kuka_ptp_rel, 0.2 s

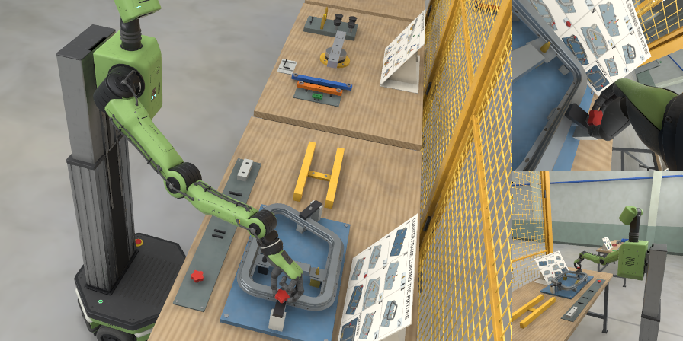R joints 54 21 39 -53 -16, 717 -451 102, -2 -38 -92, 100 -8 2, 28, tips 14 24 124, 24 65 125, 6 70 125, -11 43 56. Torso joints 777. Base. Camera 825 -1492 1403, -17 76 -63, 96 28 8

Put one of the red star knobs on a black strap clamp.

PTP_REL {A1 1.13, A2 0.23, A3 -1.34, A4 -0.65, A5 3.99}
GRIP(13.5)
